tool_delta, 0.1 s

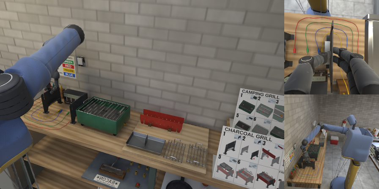R -677 757 1386, -17 94 -28, -94 -6 35, 0, tips 0 -10 176, 15 9 178, -15 9 178. Base. Camera 932, 3 48 88, 100 -5 0

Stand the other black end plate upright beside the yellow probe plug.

R500500500500500500501t500519490i500483492m500483491 B500500500
